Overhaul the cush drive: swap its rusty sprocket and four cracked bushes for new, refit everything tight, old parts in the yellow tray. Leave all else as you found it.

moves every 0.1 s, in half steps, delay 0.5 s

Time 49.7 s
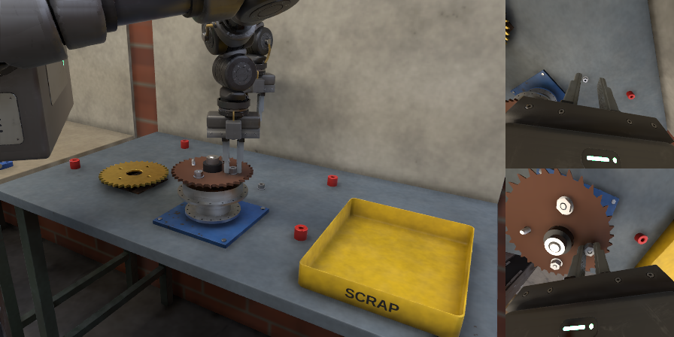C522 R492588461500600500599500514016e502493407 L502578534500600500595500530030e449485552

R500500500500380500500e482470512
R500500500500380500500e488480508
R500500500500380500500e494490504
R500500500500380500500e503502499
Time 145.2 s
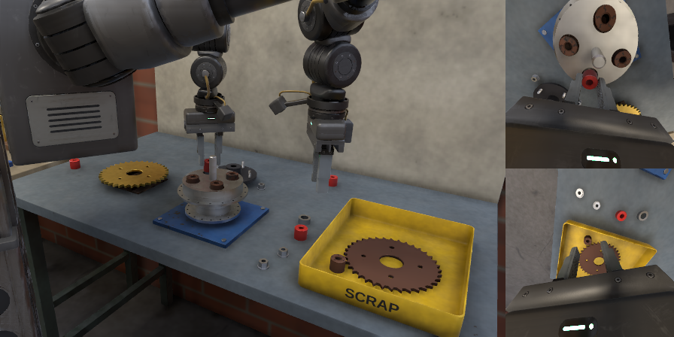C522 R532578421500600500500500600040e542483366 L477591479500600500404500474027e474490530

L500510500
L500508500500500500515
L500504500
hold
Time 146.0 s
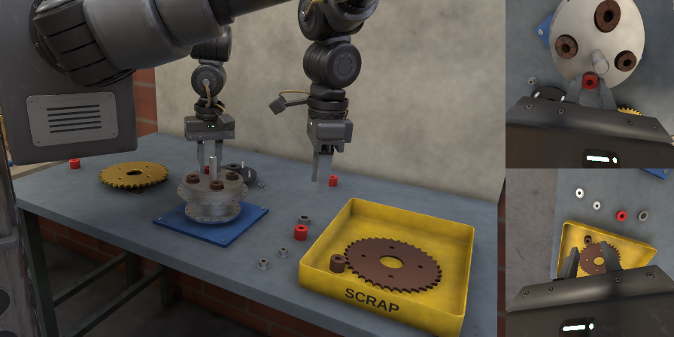C522 R532578421500600500500500600040e542483366 L477595479500600500404500474033e475494530

R411496559 L498436504
R386494575 L496410518e465416520
R386494576500500500503 L490408542e448416538
R388496575500500500500 L487438575e436444570
R390498572 L485478605
R391496574e447484634 L483502624
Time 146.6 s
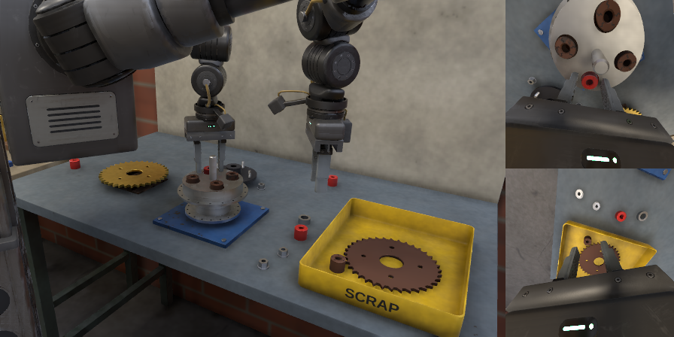C522 R530578423500600500500500600040e542482369 L477594478500600500404500474042e474492530

R390496576e436486629 L481506627
R389496573e428490624 L480506625
R391500568 L481504618
R407528557 L485504598
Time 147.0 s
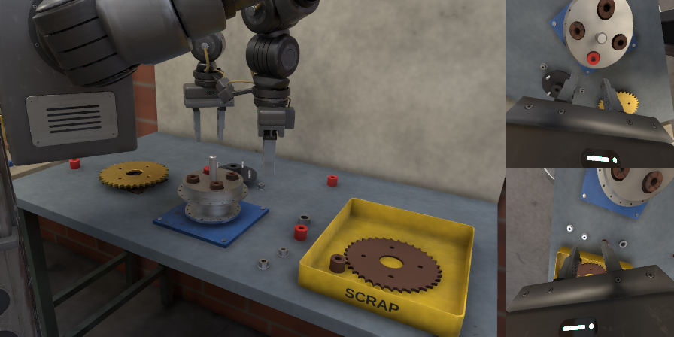C522 R507577438501600500500500600041e540479396 L476577487500600500404500474042e465477539

R430556546 L489504574
R465572526 L496502540
R490570509 L501500513
R502556496
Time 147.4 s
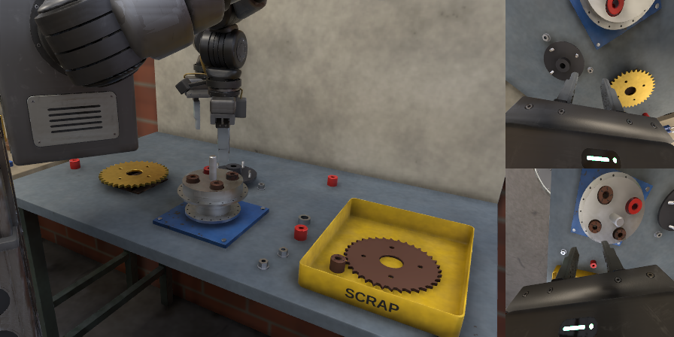C522 R484577454500600500500500600043e527477424 L473578513500600499404500474042e447479560

R502536496
R501520498
R500512500500500500460
R499504502500500500460
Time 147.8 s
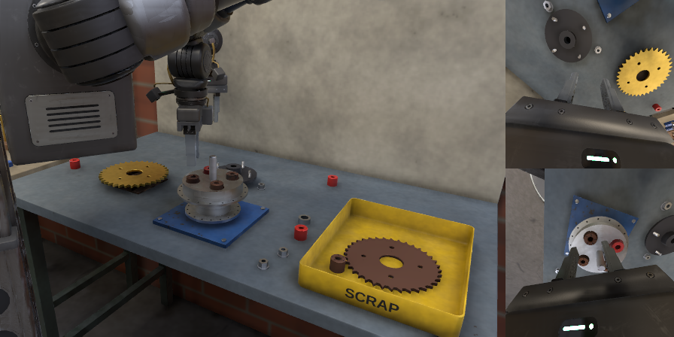C522 R469586465500600499500501600043e516485442 L470578529500600499404500474042e435482570

R500502500500500500460
R501500498500500500464
hold
hold
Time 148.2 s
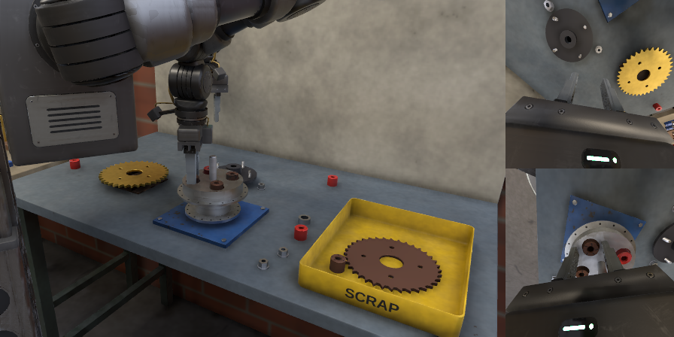C522 R469595464500600500500500600043e517494445 L471578529500600500404500474042e435482570

hold
hold
R501468498e496466494
R503432499e495432482
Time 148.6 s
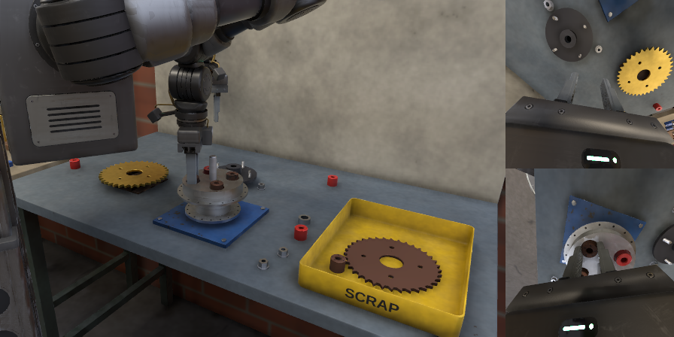C522 R469595464500600500500500600027e517494445 L470578529500600500404500474042e435482570

R510402498
R527394494
R566422490
R602460486
R624488482
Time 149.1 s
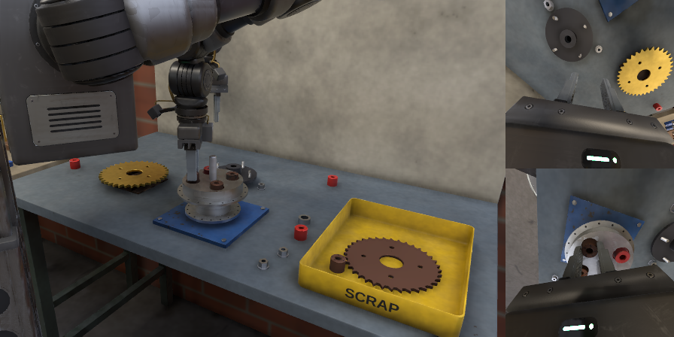C522 R469591464500600500500500600027e517492444 L471578529500600500404500474042e435482570

R631496481
R628500482e546502415
R624500482
R624498482
